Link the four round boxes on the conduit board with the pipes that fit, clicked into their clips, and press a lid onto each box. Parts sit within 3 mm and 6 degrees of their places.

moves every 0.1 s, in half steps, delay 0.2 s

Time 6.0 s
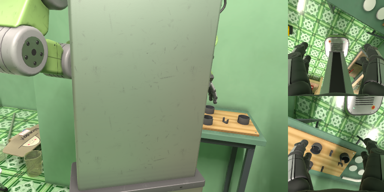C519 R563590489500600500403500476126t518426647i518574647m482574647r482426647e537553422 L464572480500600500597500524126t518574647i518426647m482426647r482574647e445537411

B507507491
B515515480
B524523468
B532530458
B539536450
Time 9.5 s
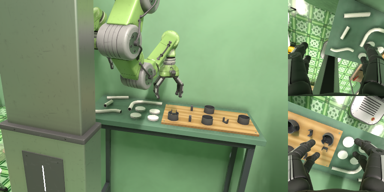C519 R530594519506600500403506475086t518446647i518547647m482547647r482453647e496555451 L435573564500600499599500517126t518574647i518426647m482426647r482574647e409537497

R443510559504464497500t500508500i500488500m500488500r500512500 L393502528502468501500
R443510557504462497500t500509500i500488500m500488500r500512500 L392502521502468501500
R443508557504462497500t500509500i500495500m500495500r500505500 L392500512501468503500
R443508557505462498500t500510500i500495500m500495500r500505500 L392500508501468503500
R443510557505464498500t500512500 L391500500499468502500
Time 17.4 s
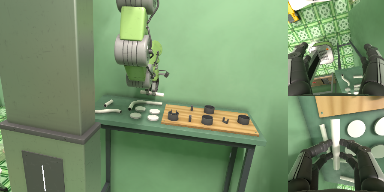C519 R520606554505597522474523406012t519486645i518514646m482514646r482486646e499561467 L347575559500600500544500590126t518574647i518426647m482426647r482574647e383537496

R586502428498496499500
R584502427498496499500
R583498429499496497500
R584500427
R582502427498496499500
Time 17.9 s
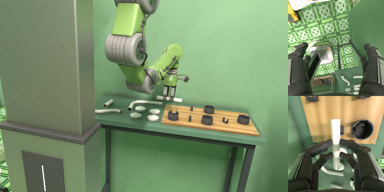C519 R543607535504597522478522405012t519486645i518514646m482514646r482486646e501561457 L348575559500600500544500590126t518574647i518426647m482426647r482574647e383537496

R581508428498496499500
R576518435
R557534452498498499500
R532544471
R513532486
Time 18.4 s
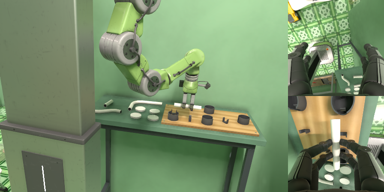C519 R563612518503598521481522404012t519486645i518514646m482514646r482486646e504562454 L348575559500600500544500590126t518574647i518426647m482426647r482574647e383537496

R504510495501500498500
hold
hold
R498512499
R498524499499500497500
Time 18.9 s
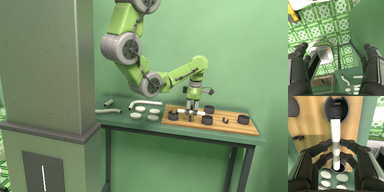C519 R564615517504598521482522404012t519486645i518514646m482514646r482486646e504562454 L348575559500600500544500590126t518574647i518426647m482426647r482574647e384537496

R498528499
R498526499
R501524498
R501522498t500537475i500447453m500448454r500551457
R501520498
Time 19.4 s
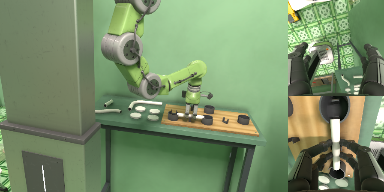C519 R564622517505598521482521404012t519486645i518514646m482514646r482486646e503564453 L348575559500600500544500590126t518574647i518426647m482426647r482574647e384537496

R499518497
R499522497
R499526497i500448454m500448456
Rt500538473i500448456m500449457r500551456
R499524497
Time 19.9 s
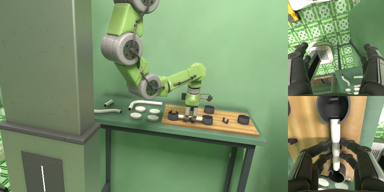C519 R564623517506597522482523404012t519486645i518514646m482514645r482486645e503564453 L347575559500600500544500590126t518574647i518426647m482426647r482574647e384537496

R499516497
R499506497
R499498497
R499492497
hold
hold
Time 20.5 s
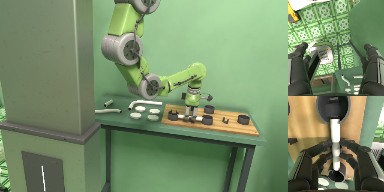C519 R564623517505598521482522404012t519486645i518514646m482514645r482486645e503564453 L348575559500600500544500590126t518574647i518426647m482426647r482574647e383537496

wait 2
Rt500530482i500456470m500457471r500543471
R499496497t500511495i500483493m500483493r500517493
Rt500499500i500500501m500500501r500500501
Rt500499500i500501500m500501500r500499500
R501496498t500499500i500501500m500501500r500499500
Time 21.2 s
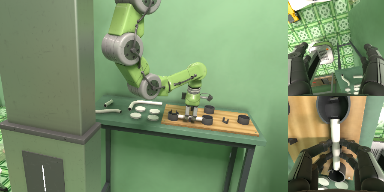C519 R564623517505598521482522404014t519485646i518515646m482515646r482485646e503564453 L348575559500600500544500590126t518574647i518426647m482426647r482574647e384537496

R499490497t500499500i500501499m500501499r500499499
R496466498500498500500t500495500i500506499m500505499r500495499
R488446501500496500500t500488500i500512499m500512499r500488499
R462438506497492501500i500511500m500511500r500488500
R431442509495488502500
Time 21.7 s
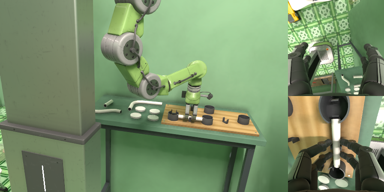C519 R563617517505598521483522404022t519481646i518519646m482519646r482482646e502563453 L348575559500600500544500590126t518574647i518426647m482426647r482574647e384537496

R407464513493486501500t500497501r500496501
R394486517492484503500
R388498519494484504500
R387502518495484502500
R387502517495484502500
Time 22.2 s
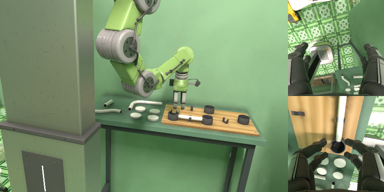C519 R542607521503599517494517402041t519471647i518528646m482528646r482471647e496561448 L347575559500600500544500590126t518574647i518426647m482426647r482574647e384537496

R389502517494484504500
R389502517494484504500
R387500517493484501500
R387500517493486501500
R389500517495486502500
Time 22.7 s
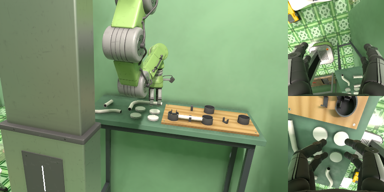C519 R512608526501599511508511401042t519471647i518528646m482528646r482471647e494561446 L348575559500600500544500590126t518574647i518426647m482426647r482574647e384537496

R389500517495484502500
R387502517495484502500
R387500517495484502500
R389500517495484502500
R389506517493484501500
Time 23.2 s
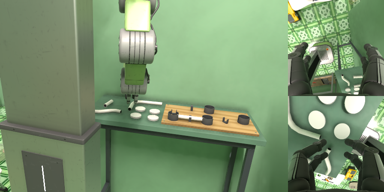C519 R479608532500600505524505403042t519471647i518528646m482528646r482471647e492561454 L348575559500600500544500590126t518574647i518426647m482426647r482574647e384537496

R395516516494486499500
R419534512497488501500
R447548508499492502500
R477536502499496502500
R495514497
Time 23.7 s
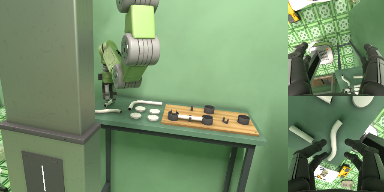C519 R455614536502600500535500406042t519471647i518528646m482528646r482471647e485561465 L347575559500600500544500590126t518574647i518426647m482426647r482574647e384537496

hold
hold
R503520499501500503500t500504500i500498501m500498501r500503500
R504540502t500506500i500496501m500496501r500505500
R504546500i500495500r500505500
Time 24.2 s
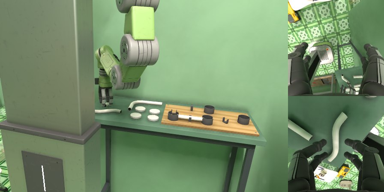C519 R454616536501600500535500406041t519471647i518528646m482528646r482471647e485562465 L348575559500600500544500590126t518574647i518426647m482426647r482574647e384537496

R503540499t500506500i500494500m500495500r500505500
R501528498t500506500i500494500m500494500r500505500
R502516496t500506500i500494500m500494500r500505500
R502506496t500506500i500494500m500494500r500505500
Rt500506500i500494500m500494500r500505500
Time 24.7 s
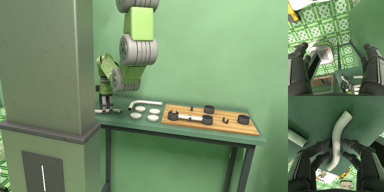C519 R455627536500600500535500406025t519481647i518521647m482522647r482478647e485564465 L347575559500600500544500590126t518574647i518426647m482426647r482574647e384537496

Rt500506500i500494500m500494500r500505500
Rt500501500i500499500m500494500r500505500
Rt500500499i500499499m500499499r500505500
Rt500511495i500485494m500486494r500512495
Rt500528486i500463480m500465480r500534481
R501498498t500539474i500448460m500449460r500549461
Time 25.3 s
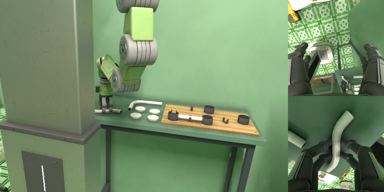C519 R455627536500600500535500406015t519486647i518517647m482516647r482485647e485564465 L347575559500600500544500590126t518574647i518426647m482426647r482574647e384537496

R501480498t500541470i500446454m500447454r500551456
R502458496
R506430496m500448455r500550457
R517416497499498502500t499539472r500550458
R547424494
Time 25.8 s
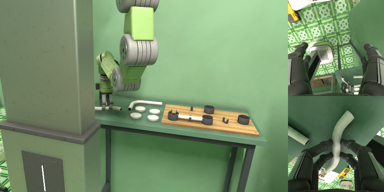C519 R455619536500600501535501406012t519488646i518516646m482514646r482487645e486562464 L347575559500600500544500590126t518574647i518426647m482426647r482574647e384537496

R579444489498498499500
R598468485498496499500
R607488485
R612498485499496497500
R613500483
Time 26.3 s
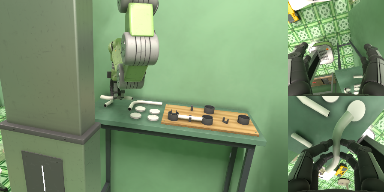C519 R475606534498600500538501407012t518488646i518516646m482515646r482487645e491559459 L348575559500600500544500590126t518574647i518426647m482426647r482574647e384537496

R613500483501496498500
R612500485
R612500485499496497500
R614500484
R613500483499496497500
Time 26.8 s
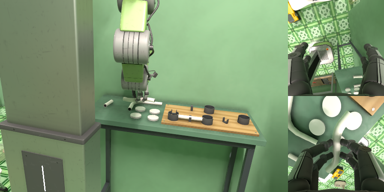C519 R505606530499600501541501409012t518488646i518516646m482515646r482487645e495558455 L347575559500600500544500590126t518574647i518426647m482426647r482574647e383537496

R613500483
R612500485501498498500
R612500485501496498500
R613500483
R613500483499496497500
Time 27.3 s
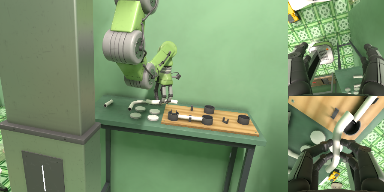C519 R537606526499600501544501410012t518488646i518516646m482515646r482487645e500556458 L348575559500600500544500590126t518574647i518426647m482426647r482574647e383537496

R613500483
R612498485501496498500
R612498485
R613498483499496497500
R613498483
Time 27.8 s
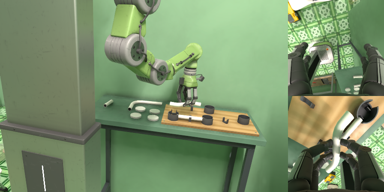C519 R563607523499600500546501411012t518488646i518516646m482515646r482487645e513553466 L348575559500600500544500590126t518574647i518426647m482426647r482574647e383537496

R613498483501496498500
R610498484
R610500484501498498500
R607508485501496498500
R600518486
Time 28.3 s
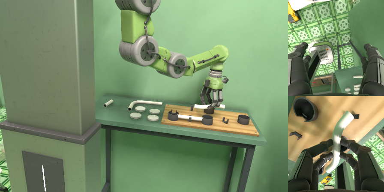C519 R593607519498600500549501413012t518488646i518516646m482515646r482487645e532546473 L348575559500600500544500590126t518574647i518426647m482426647r482574647e384537496

R572534488
R542544491
R515532496
R503508499502498496500
R498498499
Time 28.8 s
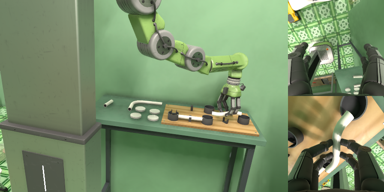C519 R609615517498600500550501414012t518488646i518516646m482515646r482487645e545541477 L348575559500600500544500590126t518574647i518426647m482426647r482574647e384537495

hold
hold
hold
hold
R498500499
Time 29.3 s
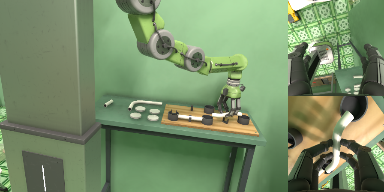C519 R609615517499600500551501414012t518488646i518516646m482515646r482487645e545542477 L348575559500600500544500590126t518574647i518426647m482426647r482574647e384537495

Rt500539473i500446453m500447454
hold
hold
R496506498497498496500
R494516499496496494500
R494522499
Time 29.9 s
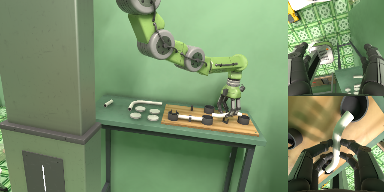C519 R609616517500600500551500414012t519488646i518516646m482514646r482487645e544542477 L348575559500600500544500590126t518574647i518426647m482426647r482574647e384537495

R496524498499498497500
R499524497
R499522497
R499518497
R496520498
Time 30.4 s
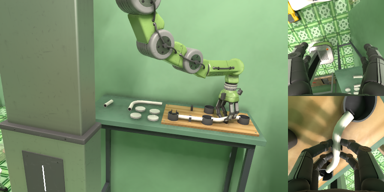C519 R609623517502600498553497415012t519488646i518516646m482515646r482487645e544544478 L348575559500600500544500590126t518574647i518426647m482426647r482574647e384537495

R496524498
R497526496
R497528496t500539471i500446454m500448455
R497524496
R497514496
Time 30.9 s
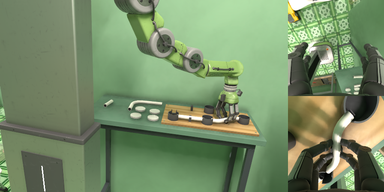C519 R609623517503600499553497415012t519488646i518516646m482515646r482487645e545544478 L347575559500600500544500590126t518574647i518426647m482426647r482574647e383537496

R497504496
R496498498
R496492498
R498490499
hold
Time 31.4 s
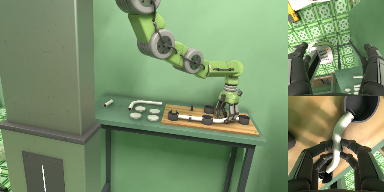C519 R609623517502600498553497415012t519488646i518516647m482515646r482487645e544544477 L348575559500600500544500590126t518574647i518426647m482426647r482574647e384537496

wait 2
R498494499t500531480i500455469m500456469r500541471
Rt500512495i500482493m500482493r500516493
R498496499t500499500i500500501m500500501r500500501
R498496499t500499500i500501500m500501500r500499500
R496494498t500499499i500501499m500501499r500499499
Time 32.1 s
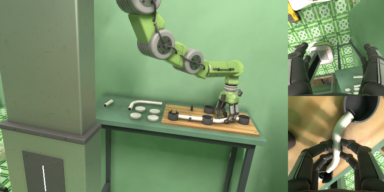C519 R609623517502600498553497415013t519487646i518516647m482515647r482486646e544544477 L348575559500600500544500590126t518574647i518426647m482426647r482574647e384537495

R496488498t500498499i500501499m500501499r500499499
R496468500500502500500t500494500i500504499m500505499r500495500
R489446504500504500500t500488501i500510500m500511500r500488501
R464436516499510502500t500488501i500510500m500511500r500488501
R438440532499516502500t500491501
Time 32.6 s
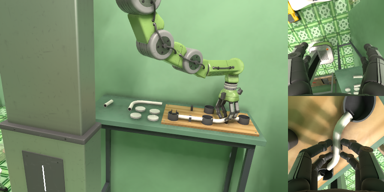C519 R609617518503600499552497415022t519482646i518520647m482519646r482482646e542544477 L348575559500600500544500590126t518574647i518426647m482426647r482574647e384537495

R417462548499518502500r500495500
R404486556499520502500
R401500558501520503500
R401502558501520503500
R401500557501520503500
